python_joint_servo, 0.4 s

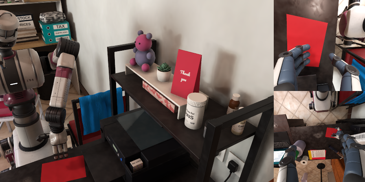R joints 158 15 75 69 -38 -111 -33, 460 -74 549, 0 0 -100, 0 100 0, 126, tips 0 -75 145, 23 74 147, 0 74 147, -23 74 147. L joints 136 8 25 95 -29 -43 27, 552 127 84, -10 -7 -99, -99 11 9, 52, tips 0 36 145, 23 -34 146, 0 -34 146, -23 -34 146. Torso joints 164. Camera 1443 74 892, -76 42 -50, 48 88 0
right.servo_j([2.755, 0.269, 1.317, 1.213, -0.671, -1.938, -0.580])
right.gripper.move(0.126)
right.move_thumb(0.000, -0.075, 0.145)
right.move_index(0.023, 0.074, 0.147)
right.move_middle(0.000, 0.074, 0.147)
right.move_ring(-0.023, 0.074, 0.147)
left.servo_j([2.373, 0.133, 0.429, 1.665, -0.513, -0.744, 0.479])
left.gripper.move(0.052)
left.move_thumb(0.000, 0.036, 0.145)
left.move_index(0.023, -0.034, 0.146)
left.move_middle(0.000, -0.034, 0.146)
left.move_ring(-0.023, -0.034, 0.146)
torso.move(0.164)

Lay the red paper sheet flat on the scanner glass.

left.servo_j([2.335, 0.036, 0.375, 1.675, -0.557, -0.644, 0.527])
